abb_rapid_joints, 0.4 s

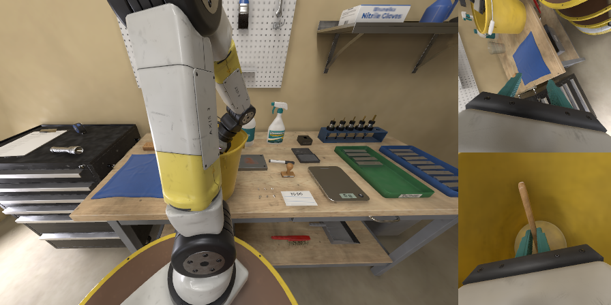R joints -50 11 -116 133 42 63 44, 341 -349 136, 39 37 -84, 69 -72 0, 13. L joints 22 10 6 96 34 80 -28, 541 158 301, 10 -69 -72, 9 73 -68, 64. Camera -75 -64 521, 57 -60 -56, -72 -69 0
T_ROB_R: MoveAbsJ [-50.2,10.9,-115.8,133.1,42.3,63.1,44.2], vmax, fine, tool0;
T_ROB_R: g_MoveTo 13.1;
T_ROB_L: MoveAbsJ [22.4,10.1,6.0,96.0,34.3,80.1,-28.0], vmax, fine, tool0;
T_ROB_L: g_MoveTo 63.9;

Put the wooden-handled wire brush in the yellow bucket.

T_ROB_R: MoveAbsJ [-49.2,9.4,-113.4,134.0,41.7,59.8,45.1], vmax, fine, tool0;
T_ROB_R: g_MoveTo 32.1;
